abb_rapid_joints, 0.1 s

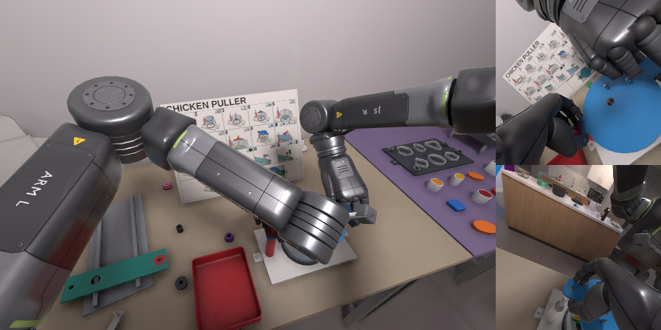R joints 117 18 -132 84 -43 105 37, 396 -197 152, -4 -22 -97, -97 -22 9, 30, tips 16 26 124, 24 71 126, 7 71 125, -10 42 57, -22 41 51. L joints 104 2 -103 117 67 -101 129, 354 -40 120, 3 5 -100, -96 -27 -4, 28, tips 15 -26 124, 21 -69 125, 4 -68 124, -12 -60 120, -28 -66 110. Torso joints 327. Base. Camera 86 6 546, 75 6 -66, 8 -100 0
T_ROB_R: MoveAbsJ [117.5,17.8,-132.2,83.5,-42.6,104.5,37.3], vmax, fine, tool0;
T_ROB_R: g_MoveTo 30.0;
T_ROB_R: Set_thumb [15.6,25.6,123.9];
T_ROB_R: Set_index [24.0,70.6,125.5];
T_ROB_R: Set_middle [6.9,70.6,125.3];
T_ROB_R: Set_ring [-9.7,41.7,56.9];
T_ROB_R: Set_little [-21.7,40.9,51.2];
T_ROB_L: MoveAbsJ [103.8,1.5,-102.6,116.8,67.0,-100.7,129.3], vmax, fine, tool0;
T_ROB_L: g_MoveTo 27.7;
T_ROB_L: Set_thumb [15.4,-25.8,123.9];
T_ROB_L: Set_index [21.5,-69.0,125.3];
T_ROB_L: Set_middle [4.0,-67.9,124.3];
T_ROB_L: Set_ring [-11.8,-60.1,120.2];
T_ROB_L: Set_little [-28.1,-65.8,109.5];
Set_torso [326.8];
Set_base [0.0,0.0,0.0];

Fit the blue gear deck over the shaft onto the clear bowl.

T_ROB_R: MoveAbsJ [117.5,18.3,-131.4,83.1,-43.3,104.9,35.0], vmax, fine, tool0;
T_ROB_R: g_MoveTo 15.1;
T_ROB_R: Set_thumb [16.6,41.0,119.7];
T_ROB_R: Set_index [23.3,63.4,124.2];
T_ROB_R: Set_middle [6.0,62.8,122.8];
T_ROB_R: Set_ring [-10.3,42.2,56.5];
T_ROB_R: Set_little [-21.4,41.3,50.8];
T_ROB_L: MoveAbsJ [104.5,0.0,-101.8,115.0,69.4,-103.1,129.7], vmax, fine, tool0;
T_ROB_L: g_MoveTo 13.1;
T_ROB_L: Set_thumb [24.2,-63.7,106.9];
T_ROB_L: Set_index [20.0,-43.8,116.2];
T_ROB_L: Set_middle [3.7,-57.7,121.0];
T_ROB_L: Set_ring [-11.8,-59.9,120.1];
T_ROB_L: Set_little [-28.0,-65.7,109.5];
Set_base [-0.1,0.0,0.0];
